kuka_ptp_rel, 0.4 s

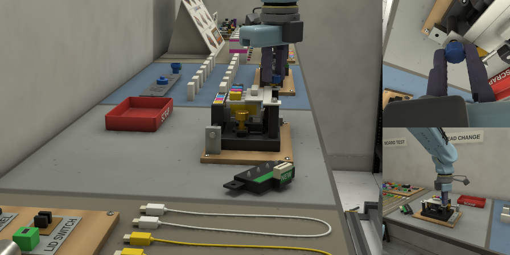R joints 7 1 0 125 -17 63 -159, 390 -40 964, 0 0 -100, 71 70 0, 20. Torso joints 398. Base. Camera 406 961 1141, 13 -95 -27, -99 -14 -1

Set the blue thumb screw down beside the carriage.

PTP_REL {A1 -0.02, A2 -0.39, A3 0.02, A4 -0.57, A5 -0.49, A6 1.33, A7 -0.76}
GRIP(12.1)
